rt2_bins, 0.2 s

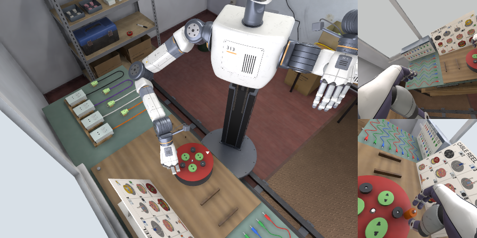R 521 -133 130, -2 5 -100, 81 59 1, 29, tips 15 25 124, 24 69 125, 6 69 125, -10 42 58, -22 40 53. L 250 300 568, 0 0 -100, -100 0 0, 96, tips 15 12 123, 21 -106 124, 4 -106 125, -13 -107 122, -28 -104 102. Base. Camera 908 164 1177, -49 -32 -81, -46 89 -7

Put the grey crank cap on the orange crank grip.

0 134 113 149 128 128 116 173 128 128 128 128 128 128 128 128 128 128 128 131 128 128 130 128 128 128 128 128 128 0 128 128 128 128 128 128 128 128 128 128 128 128 128 128 128 128 128 128
